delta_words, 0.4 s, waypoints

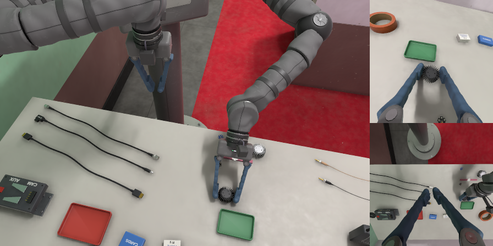R -91 558 522, 0 100 0, 100 0 -7, 9. L 104 798 303, -18 67 -72, -97 -1 23, 44. Camera 820, -2 82 58, 100 2 0

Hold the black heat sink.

R right 15 down 15 cw 8 open 1 L up 25 away 15 cw 1 close 10
